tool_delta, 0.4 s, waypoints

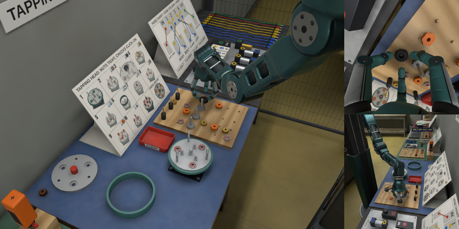R 134 806 1004, 0 100 0, -26 0 -97, 44, tips 0 -31 152, 27 15 153, -26 15 153. Base. Camera 846, 0 68 73, 100 1 0

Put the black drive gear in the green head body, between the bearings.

R500500524500500500499t500500500i500500500m500500500 B500500500
